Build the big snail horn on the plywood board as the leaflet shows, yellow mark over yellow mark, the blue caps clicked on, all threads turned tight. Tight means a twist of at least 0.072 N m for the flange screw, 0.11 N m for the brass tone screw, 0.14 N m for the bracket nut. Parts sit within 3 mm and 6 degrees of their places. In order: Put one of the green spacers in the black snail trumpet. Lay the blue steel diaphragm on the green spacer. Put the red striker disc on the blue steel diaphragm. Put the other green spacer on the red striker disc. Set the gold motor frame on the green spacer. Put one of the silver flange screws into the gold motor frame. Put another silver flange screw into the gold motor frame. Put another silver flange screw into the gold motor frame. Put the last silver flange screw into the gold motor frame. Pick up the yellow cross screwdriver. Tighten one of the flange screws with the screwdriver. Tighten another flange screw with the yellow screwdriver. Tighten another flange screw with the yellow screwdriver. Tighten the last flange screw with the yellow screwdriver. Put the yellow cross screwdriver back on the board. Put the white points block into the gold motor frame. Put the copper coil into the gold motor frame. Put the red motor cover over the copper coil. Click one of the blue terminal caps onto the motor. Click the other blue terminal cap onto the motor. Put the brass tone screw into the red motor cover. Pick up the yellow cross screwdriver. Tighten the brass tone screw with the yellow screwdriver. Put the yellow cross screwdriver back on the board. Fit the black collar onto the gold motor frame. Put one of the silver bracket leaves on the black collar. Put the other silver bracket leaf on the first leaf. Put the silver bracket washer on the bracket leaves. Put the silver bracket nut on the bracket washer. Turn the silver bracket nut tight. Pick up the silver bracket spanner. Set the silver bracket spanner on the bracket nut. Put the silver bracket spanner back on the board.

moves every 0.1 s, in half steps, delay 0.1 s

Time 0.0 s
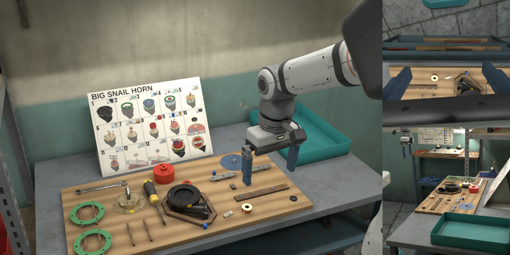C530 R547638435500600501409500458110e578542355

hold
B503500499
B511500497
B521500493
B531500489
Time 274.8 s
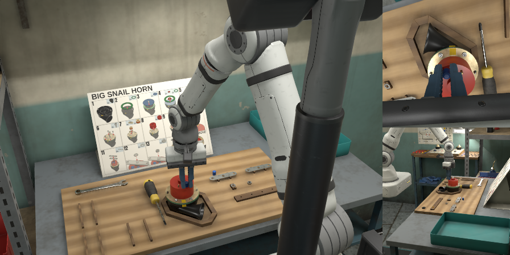C530 R498684485501600499401501483014e533556435

hold
R500500500
hold
hold
R500484500
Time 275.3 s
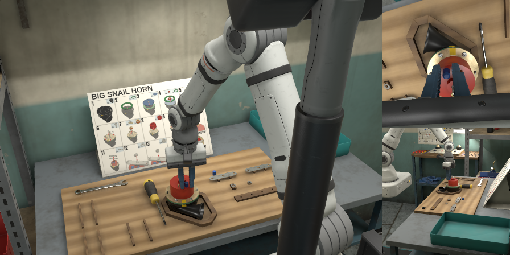C530 R498684485501600499401501483017e533556435

R502468501
R506450509
R513450520500500500508
R528480552500496500500
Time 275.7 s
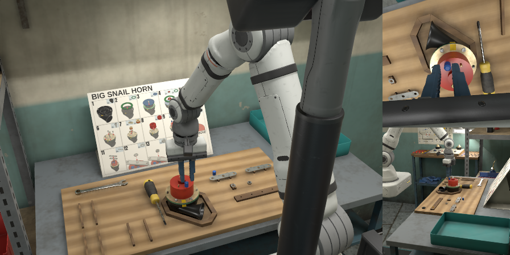C530 R499677486501600499402501483017e535554432

R542518582500494500500
R551544601500492500500
R553550602502492501500
R554550600502492501500
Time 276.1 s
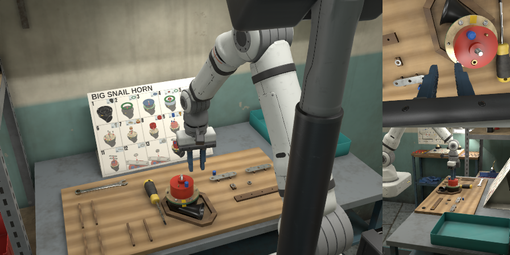C530 R507681502501600499402501478025e537557440

R554550600502494501500
R552550599502494501500
R546546590502494501500
R535538566503494499500
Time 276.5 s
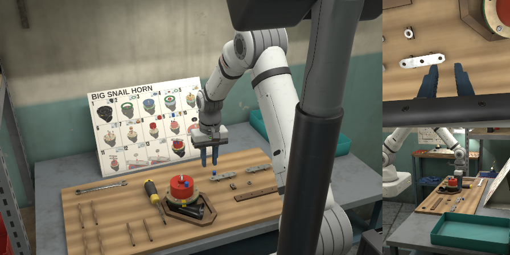C530 R518691522500600499403500474025e540567456

R523532541503496499500
R510518518
hold
hold
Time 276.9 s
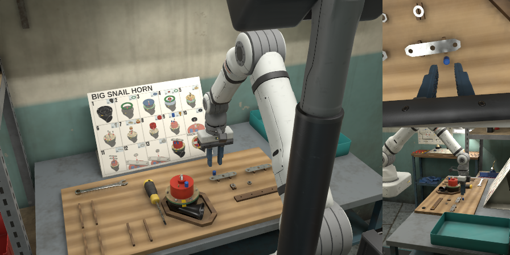C530 R522696530500600500404500472025e541574464

hold
hold
R500524500
R500546500
R500554500
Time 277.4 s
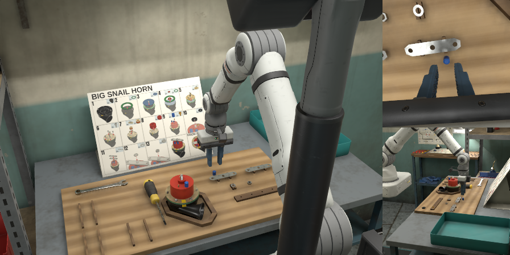C530 R522697530500600500404500472025e541575465

R500542500
R499524497
hold
R500500500
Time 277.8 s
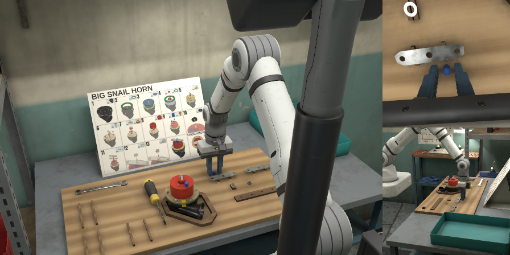C530 R522706530500600500404500472025e540579469

R500500500500500500475
hold
R500500500
hold
hold
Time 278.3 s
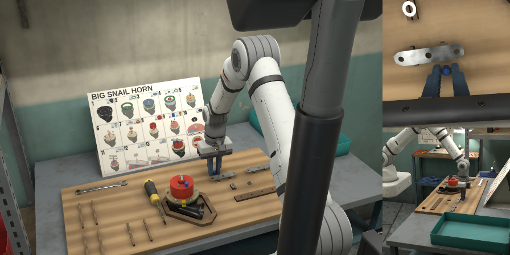C530 R522706530500600500404500472012e540580469

hold
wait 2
R500486500
R500470500
R500448500
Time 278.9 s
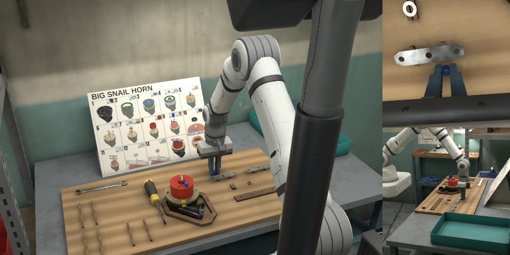C530 R522706530500600500404500472011e540579469

R499432494500502500500
R484420473500516500500
R466418446500534500500
R446428422500552500500
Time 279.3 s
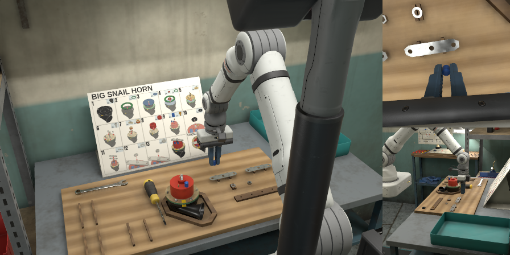C530 R521693528500600500403500476011e541572462

R436444408498562499500
R432452400498568499500
R433454398497568501500
R433452398499568502500
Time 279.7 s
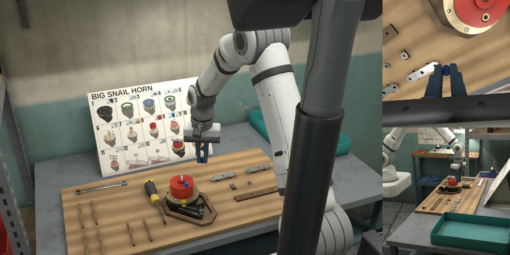C530 R509680511500600500401500516011e538561447

R433458401499566502500
R438478412500560500500
R450506427498548499500
R471532457497530501500
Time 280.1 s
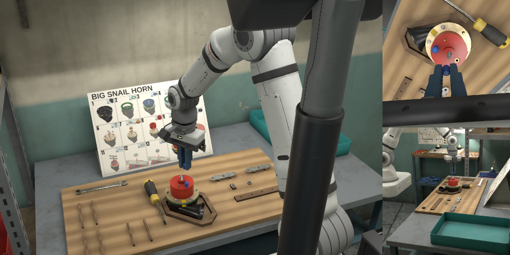C530 R495673489500600501421500561011e535554431

R489544483
R500534500
hold
R500500500
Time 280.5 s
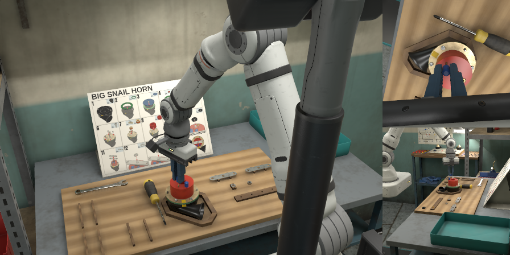C530 R492679486500600499427500568011e532555433

hold
hold
R500508500
R501516498
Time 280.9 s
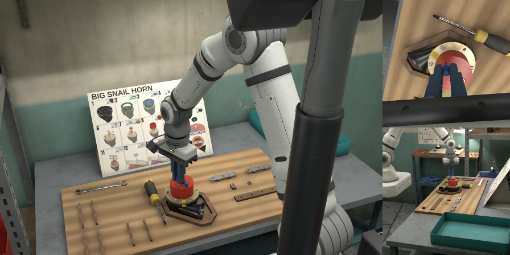C530 R492680486500600500426500568011e532555433

R501518498
R500516500499500502500
R500514500
R502514501
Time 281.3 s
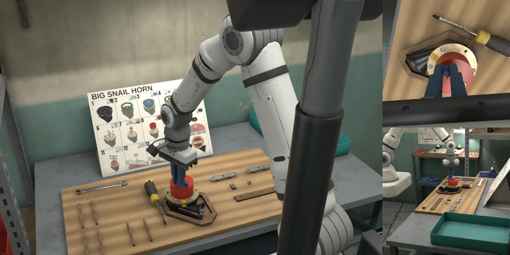C530 R492683486499600499426500568011e531557435

R500514500
R500514500
hold
hold
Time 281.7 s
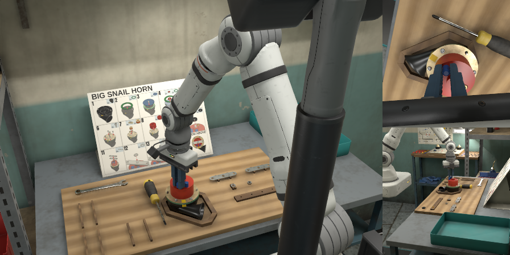C530 R492685486499600499426500568011e530557436

hold
R500510500
R500506500
R500502500
R500496500
hold
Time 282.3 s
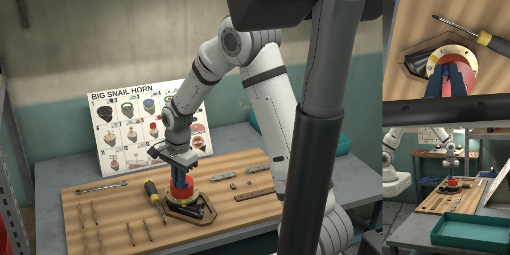C530 R492684486499600499426500568011e531557436

hold
hold
R500502500
R500504500500500500510
R500502500500500500506
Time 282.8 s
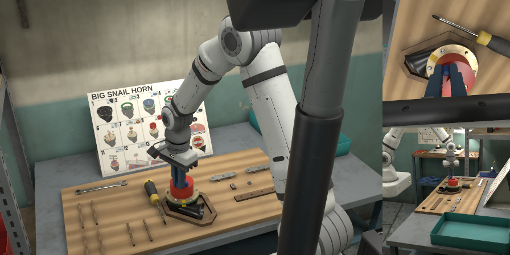C530 R492684486499600499426500568011e531557436

hold
hold
hold
hold
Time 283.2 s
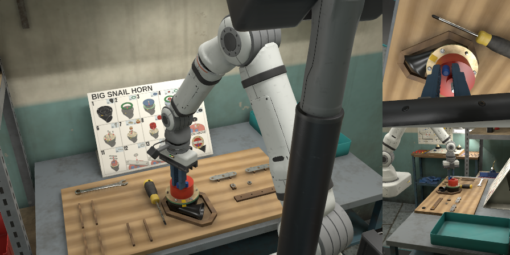C530 R492685486499600499426500568017e531557436

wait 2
R501482498
R503464499
R512444503
R529440510500500500505
